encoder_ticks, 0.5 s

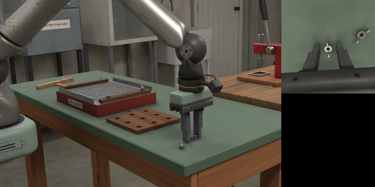R joints 38 43 -18 92 16 48 27, 407 -435 15, 0 0 -100, -100 -3 0, 30. Torso joints 505. Base. Camera -276 -1129 369, 58 78 -24, 79 -61 -5
2477,2533,1848,3090,2229,2597,2355,30,505,0,0,2048

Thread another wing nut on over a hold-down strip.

2477,2533,1849,3091,2229,2596,2355,0,505,0,0,2048
